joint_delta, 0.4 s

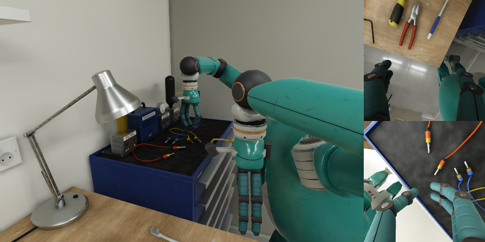R joints 129 74 -80 116 120 -95 118, 390 -170 127, -3 -2 -100, 69 -72 0, 24, tips 0 -21 145, 12 20 147, -12 20 147. L joints 90 120 -35 144 -47 94 -34, 236 301 113, 0 0 -100, 0 -100 0, 126, tips 0 75 145, 12 -74 147, -12 -74 147. Torso joints 434. Base. Camera 309 719 418, 13 -95 -30, -99 -13 -2

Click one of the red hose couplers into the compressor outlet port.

R479446489450469516492499t500500500i500500500m500500500 L500500499499499500499500 B500500500
